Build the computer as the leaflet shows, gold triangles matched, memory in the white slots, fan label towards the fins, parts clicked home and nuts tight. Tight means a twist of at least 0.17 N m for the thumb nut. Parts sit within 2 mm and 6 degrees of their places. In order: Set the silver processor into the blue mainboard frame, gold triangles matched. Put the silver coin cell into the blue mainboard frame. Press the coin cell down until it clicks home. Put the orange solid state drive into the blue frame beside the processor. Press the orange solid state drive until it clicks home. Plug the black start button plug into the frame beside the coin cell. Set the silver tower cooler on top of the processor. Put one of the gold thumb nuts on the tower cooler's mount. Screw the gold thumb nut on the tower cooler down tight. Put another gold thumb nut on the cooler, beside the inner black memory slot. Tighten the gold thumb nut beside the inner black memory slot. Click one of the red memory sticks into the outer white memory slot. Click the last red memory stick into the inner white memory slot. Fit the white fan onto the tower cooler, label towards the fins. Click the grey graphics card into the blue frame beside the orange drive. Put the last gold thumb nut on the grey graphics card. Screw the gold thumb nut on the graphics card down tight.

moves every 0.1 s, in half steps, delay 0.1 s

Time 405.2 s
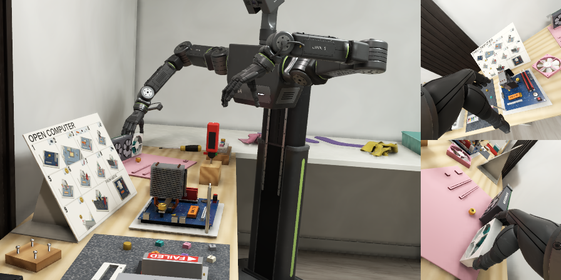C512 R421607756500600501465501406080t513493603i519593601m505592605r489601598l474593582e468516817 L520543589500600500597500523081t513510603i518411604m503410605r489410602l476412586e616505609

R505432494
R507406490
R508384489
R507370490
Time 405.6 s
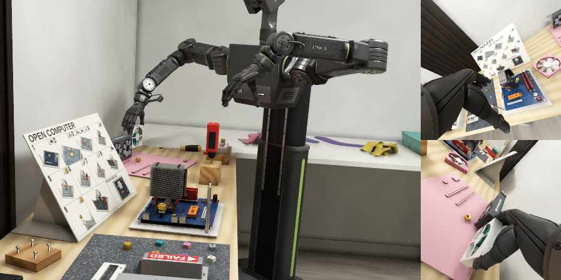C512 R422596755500600500465500406080t513493603i519593601m505592605r489601598l474593582e472512819 L521543589500600500597500523081t513510603i518411604m503410605r489410602l476412586e616505609

R506370495
R501392506
R497420518
R495452516
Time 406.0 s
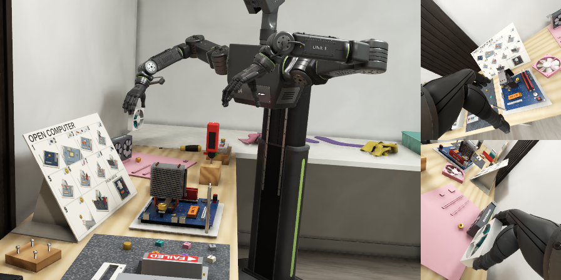C512 R422577754500600501465500406080t513493603i519593601m505592605r489601598l474593582e479506822 L521543589500600500597500523081t513510603i518411604m503410605r489410602l476412586e616505609

hold
hold
hold
hold
